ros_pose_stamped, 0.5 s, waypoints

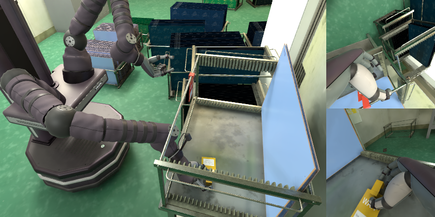R 834 -220 444, 68 29 -67, 34 -94 -6, 34, tips 16 6 140, 15 77 141, 6 35 80, -9 32 70, -22 32 62. L 581 183 704, 91 41 -1, 5 -9 99, 34, tips 15 -7 140, 16 -77 141, 7 -35 79, -9 -32 70, -22 -31 63. Camera 835 -683 1234, -25 70 -67, 96 29 -6
right_pose: {position: {x: 0.8342, y: -0.2199, z: 0.4440}, orientation: {x: -0.902, y: -0.147, z: -0.394, w: 0.095}}
right_gripper: {position: 0.0345}
right_thumb: {thumb_x: 0.0163, thumb_y: 0.0064, thumb_z: 0.1397}
right_index: {index_x: 0.0150, index_y: 0.0770, index_z: 0.1408}
right_middle: {middle_x: 0.0062, middle_y: 0.0348, middle_z: 0.0798}
right_ring: {ring_x: -0.0089, ring_y: 0.0322, ring_z: 0.0701}
right_little: {little_x: -0.0221, little_y: 0.0318, little_z: 0.0625}
left_pose: {position: {x: 0.5805, y: 0.1833, z: 0.7043}, orientation: {x: 0.416, y: 0.575, z: 0.610, w: 0.352}}
left_gripper: {position: 0.0339}
left_thumb: {thumb_x: 0.0148, thumb_y: -0.0072, thumb_z: 0.1399}
left_index: {index_x: 0.0156, index_y: -0.0770, index_z: 0.1412}
left_middle: {middle_x: 0.0066, middle_y: -0.0350, middle_z: 0.0795}
left_ring: {ring_x: -0.0090, ring_y: -0.0322, ring_z: 0.0700}
left_little: {little_x: -0.0219, little_y: -0.0314, little_z: 0.0627}

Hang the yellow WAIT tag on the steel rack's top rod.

right_pose: {position: {x: 0.8339, y: -0.2199, z: 0.4444}, orientation: {x: -0.903, y: -0.147, z: -0.393, w: 0.094}}
right_gripper: {position: 0.0271}
right_thumb: {thumb_x: 0.0145, thumb_y: 0.0118, thumb_z: 0.1398}
right_index: {index_x: 0.0150, index_y: 0.0720, index_z: 0.1408}
right_middle: {middle_x: 0.0062, middle_y: 0.0348, middle_z: 0.0802}
right_ring: {ring_x: -0.0089, ring_y: 0.0320, ring_z: 0.0704}
right_little: {little_x: -0.0221, little_y: 0.0313, little_z: 0.0626}
left_pose: {position: {x: 0.5807, y: 0.1833, z: 0.7041}, orientation: {x: 0.417, y: 0.575, z: 0.610, w: 0.351}}
left_gripper: {position: 0.0343}
left_thumb: {thumb_x: 0.0148, thumb_y: -0.0071, thumb_z: 0.1399}
left_index: {index_x: 0.0156, index_y: -0.0768, index_z: 0.1411}
left_middle: {middle_x: 0.0067, middle_y: -0.0350, middle_z: 0.0796}
left_ring: {ring_x: -0.0083, ring_y: -0.0323, ring_z: 0.0696}
left_little: {little_x: -0.0220, little_y: -0.0314, little_z: 0.0628}
